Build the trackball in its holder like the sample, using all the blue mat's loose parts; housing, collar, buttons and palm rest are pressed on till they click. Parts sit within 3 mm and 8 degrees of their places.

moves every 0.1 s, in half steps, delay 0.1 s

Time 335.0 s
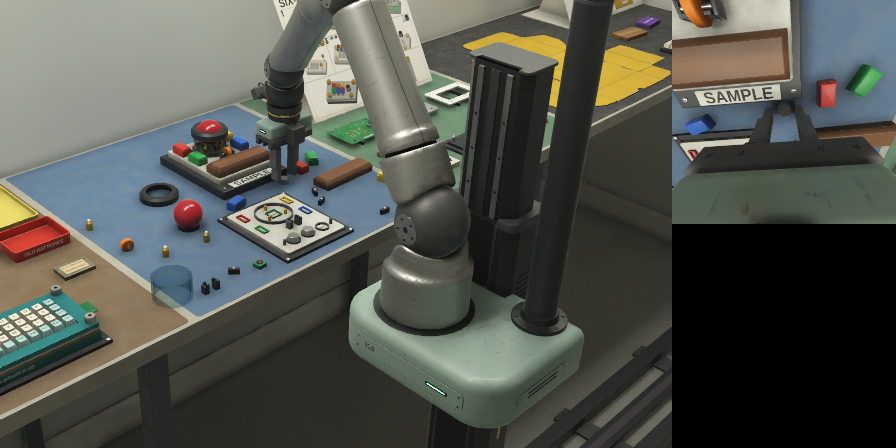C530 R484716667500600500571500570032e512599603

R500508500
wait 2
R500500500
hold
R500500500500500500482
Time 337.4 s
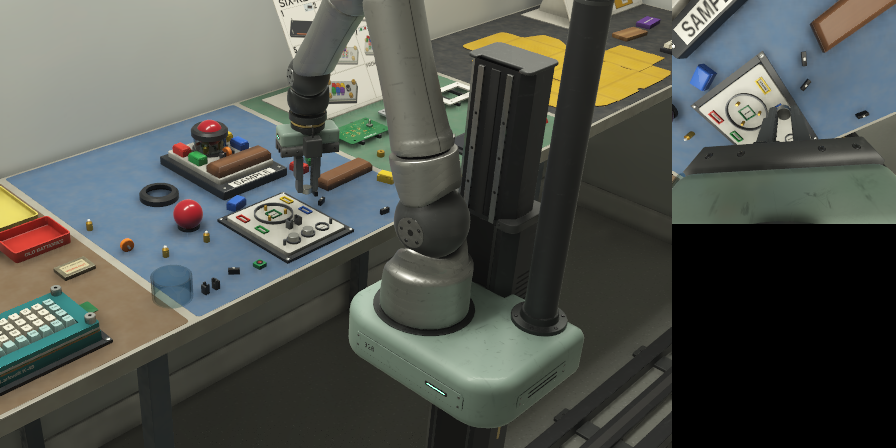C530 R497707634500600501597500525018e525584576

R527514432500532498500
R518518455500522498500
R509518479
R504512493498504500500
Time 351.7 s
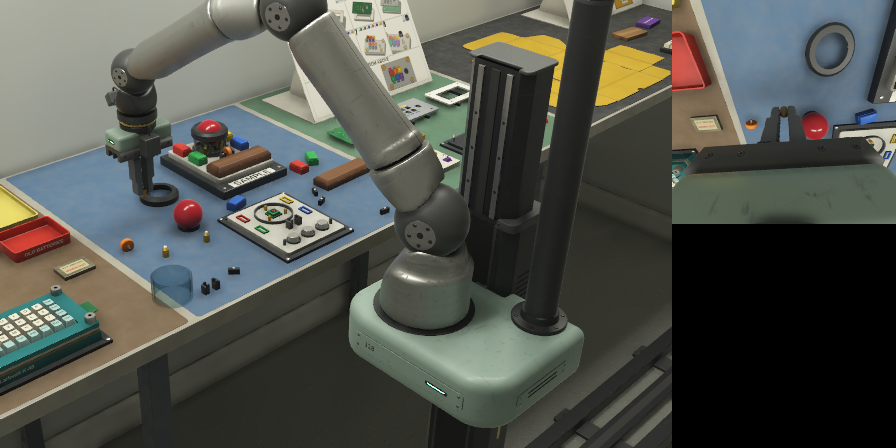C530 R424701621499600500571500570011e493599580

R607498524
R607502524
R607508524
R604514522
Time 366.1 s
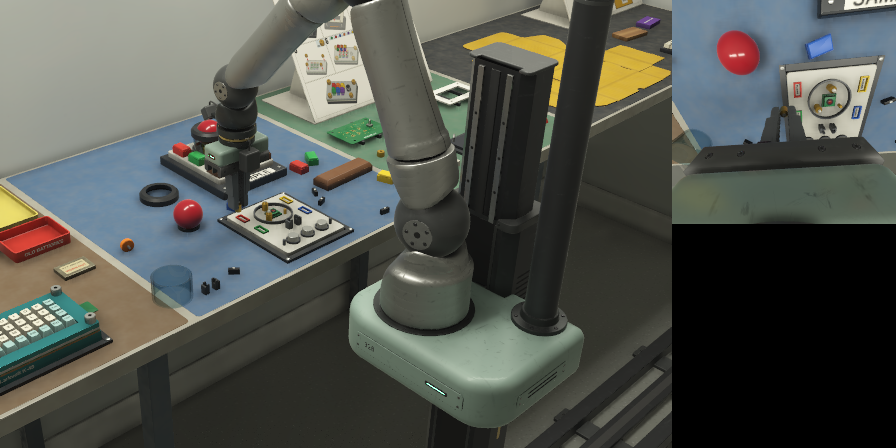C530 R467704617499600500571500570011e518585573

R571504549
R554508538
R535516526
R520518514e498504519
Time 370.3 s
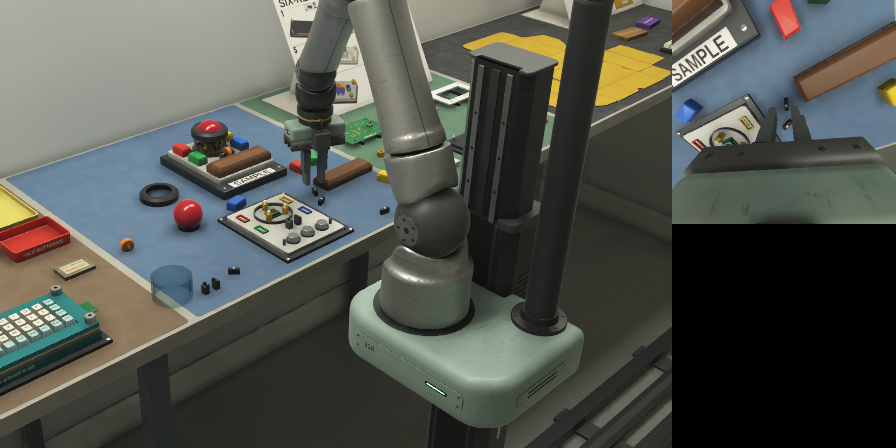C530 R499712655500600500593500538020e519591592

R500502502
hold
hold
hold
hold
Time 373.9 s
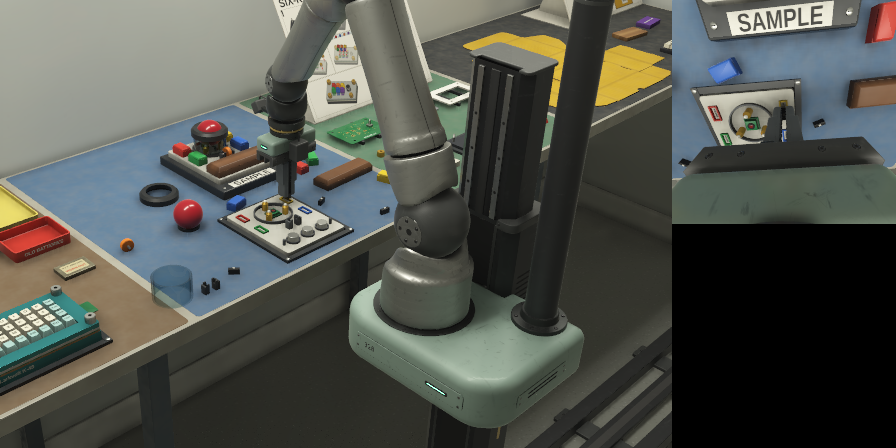C530 R486712642500600500571500570006e517589587

R500506500
R500506500
R500506500
R500504500
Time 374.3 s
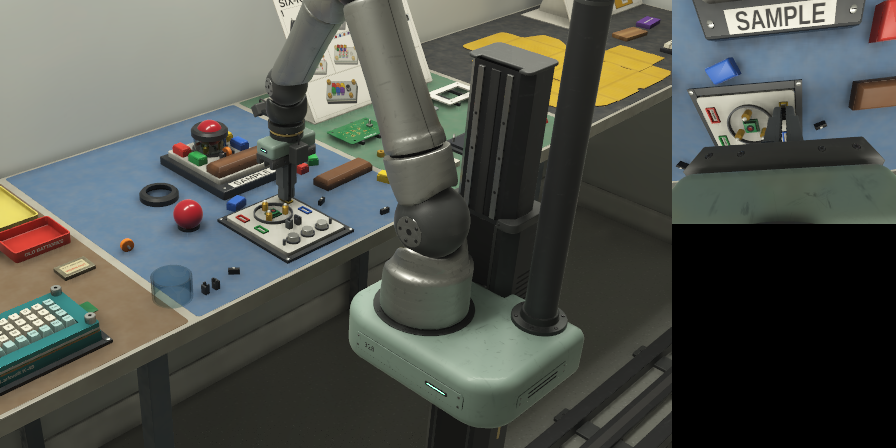C530 R486714642500600500571500570006e516590587

R500502500
hold
hold
R500502500500500500510
hold
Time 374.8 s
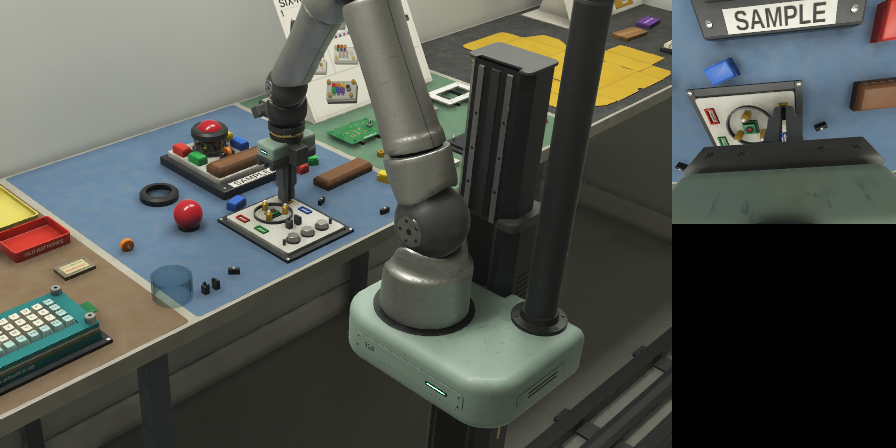C530 R486714642500600500571500570006e516590588

hold
hold
R500496500
R500488500
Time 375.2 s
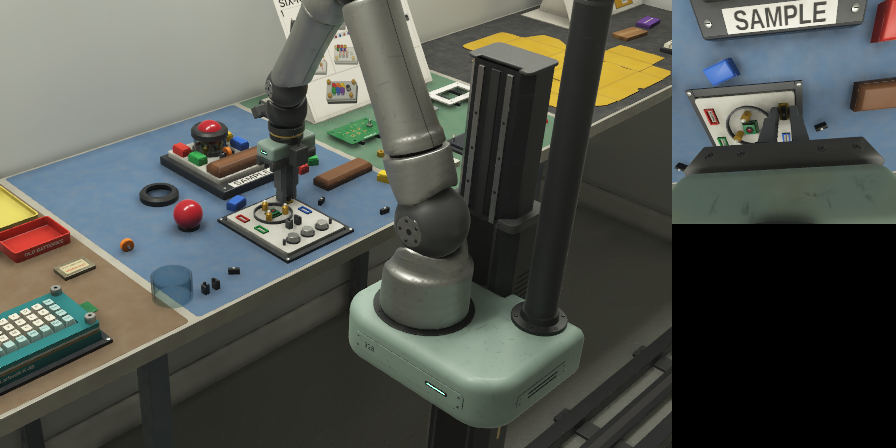C530 R486715642500600500571500570016e516590588

R500480498
R499472496
R494470485500494500500
R490476465500484500500
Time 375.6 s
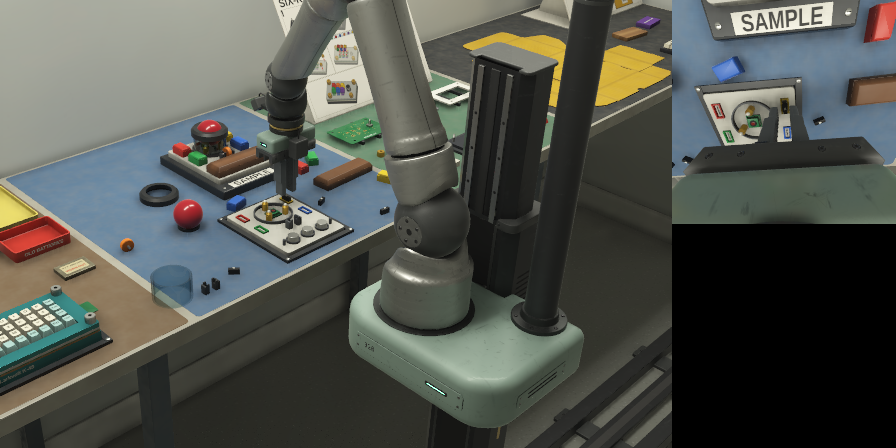C530 R486710641500600500571500571016e518589585

R480484441500474500500
R472494416500466500500
R468504403500462500500
R467508397500458500500
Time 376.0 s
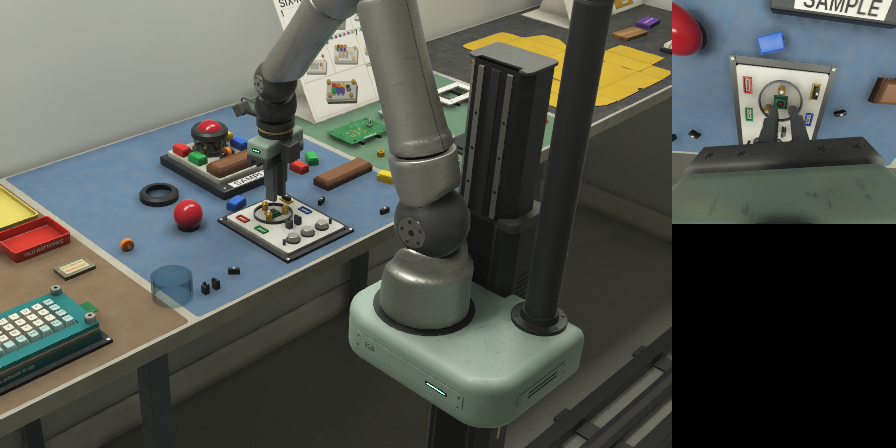C530 R480707626500600500553500585016e521585578

R467508397500458500500
R467510397498458500500
R466510395498458500500e504496481
R465510397500458500500
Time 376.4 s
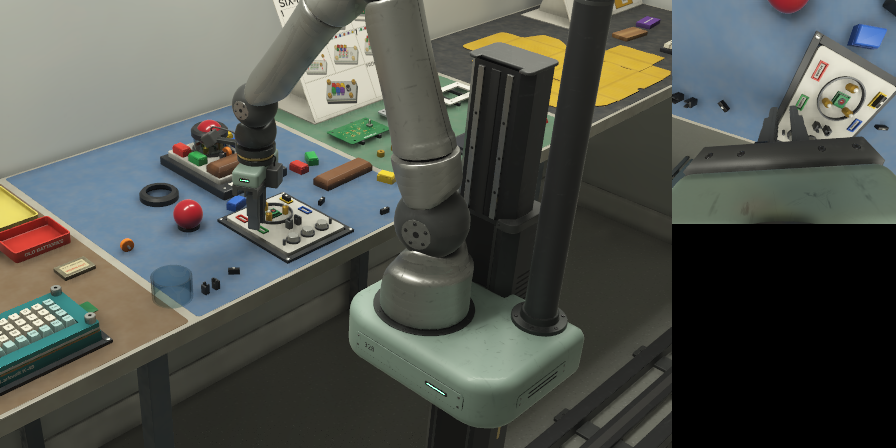C530 R473709603500600500523500597016e523583570

R469510407500462500500
R473510420498466500500
R482508443498476500500
R490506467500488500500
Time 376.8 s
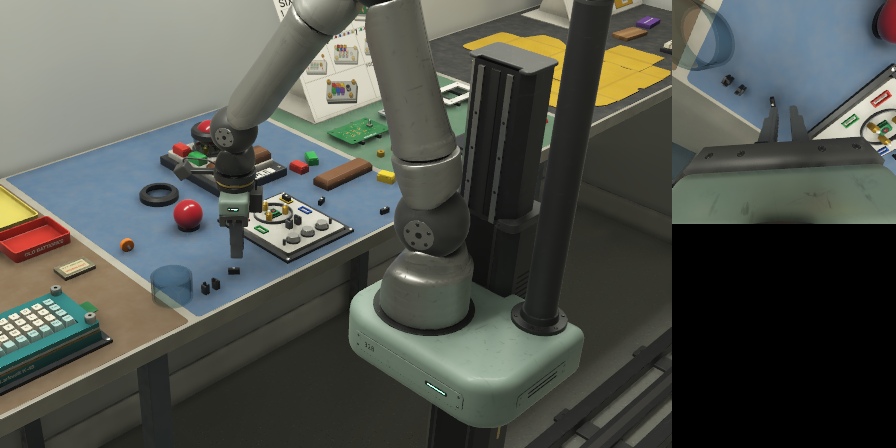C530 R467711584500600500496500600016e522583566

R495504487500494500500
hold
hold
hold
R500508500500500500504
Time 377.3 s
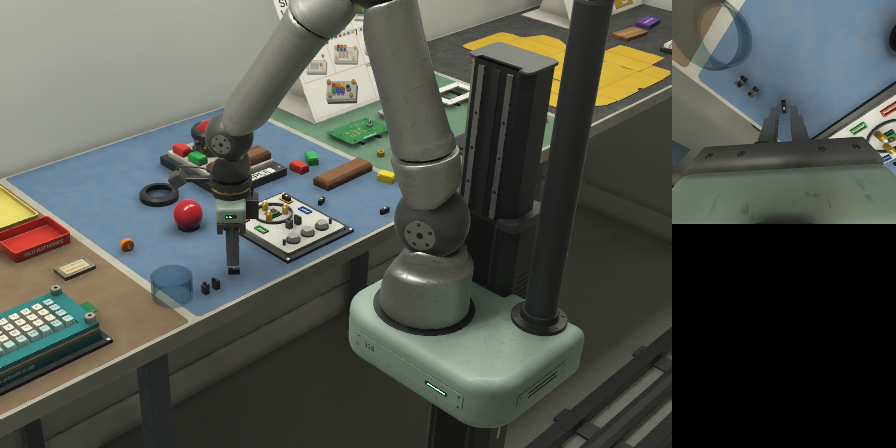C530 R466712581500600500491500600016e520583565

R502516500
R502522500
R500522502
R500516502
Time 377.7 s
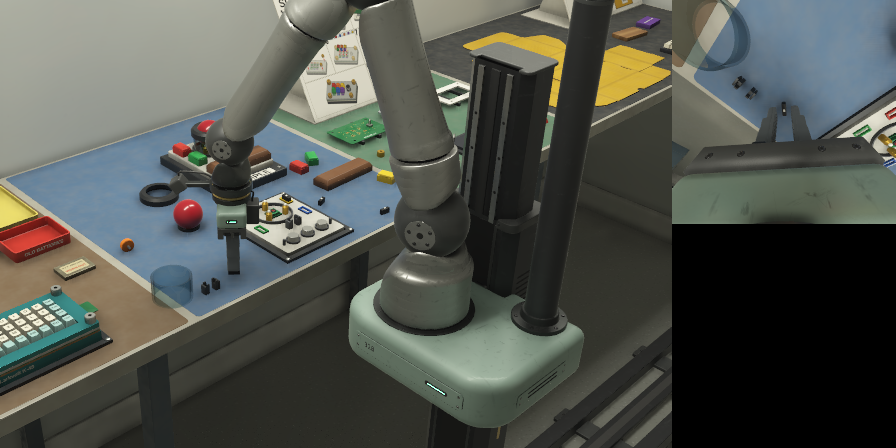C530 R466715581500600500491500600020e518584566

R500510500
hold
hold
hold
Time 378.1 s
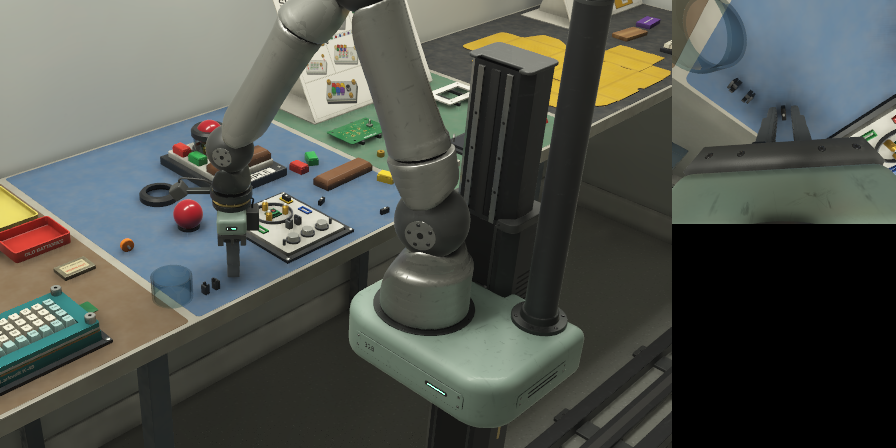C530 R466718581500600500491500600020e516585567

R500500500500500500487
hold
hold
hold
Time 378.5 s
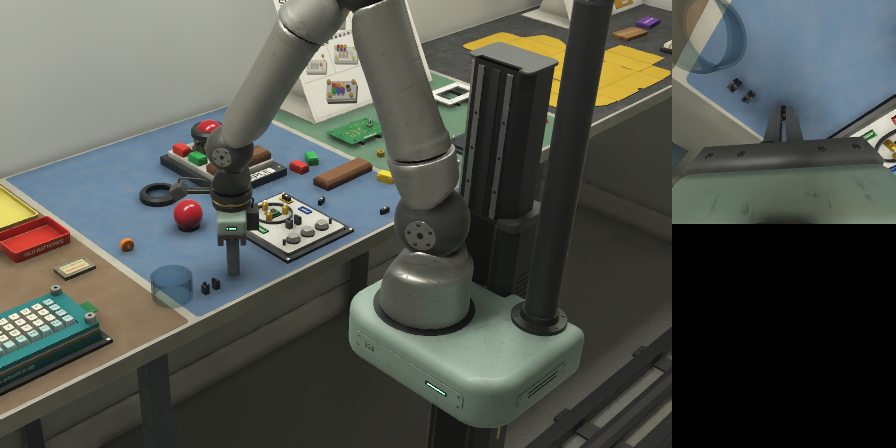C530 R466718581500600500491500600006e516585567

R500498500
R502492500500502500497
R503484503500504500500
R503476514500510500500
R506472525500518500507
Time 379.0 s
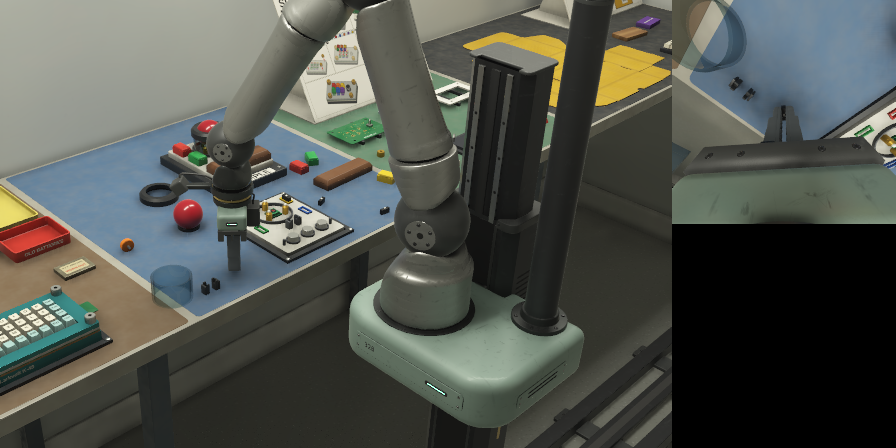C530 R466715582500600500494500600005e518584566

R512474542500532500500
R518480557500546500500
R521490571500556500500
R524498581500562500500
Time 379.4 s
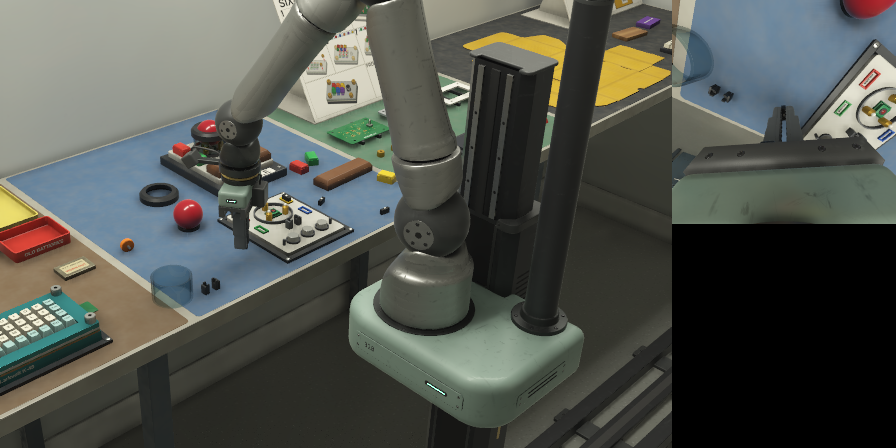C530 R469710592500600500522500597006e522583566

R523504579500560500500
R521506571500554500500
R517506555500544500500
R512506540502530500500
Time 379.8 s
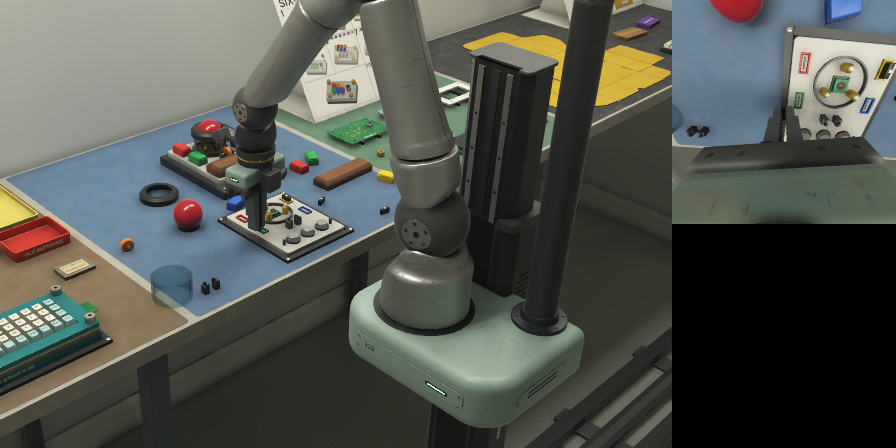C530 R474711609500600499562501579006e521584571

R508504523502518500500
R502504510500508500500
hold
R500500500500500500500
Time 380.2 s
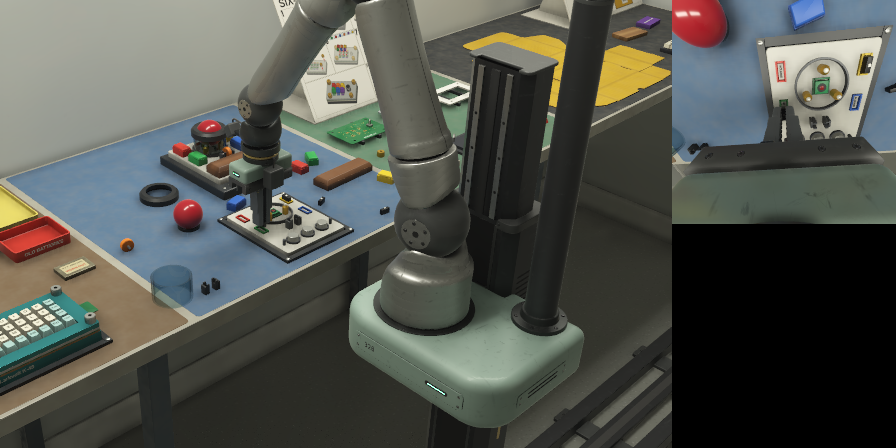C530 R476712613500600500571500570006e519585573

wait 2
R500504500
R500508502
R499508502
R500508500
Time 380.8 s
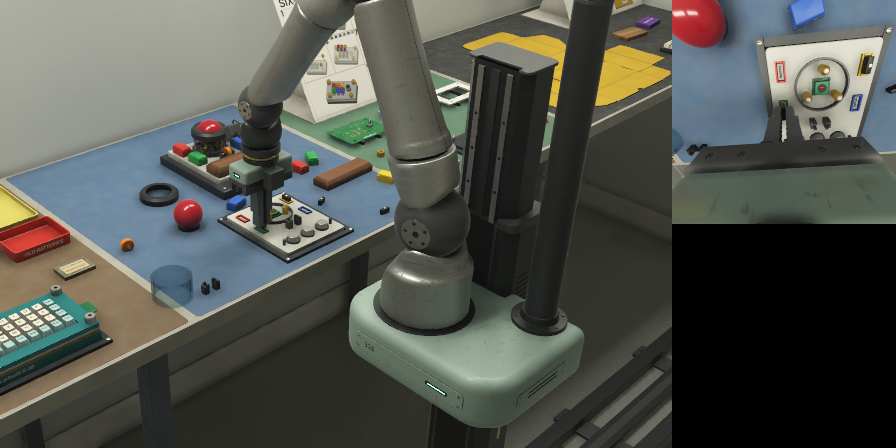C530 R476712613500600500571500571006e519585573

R500506498
R500506500
R500506500
R500506500
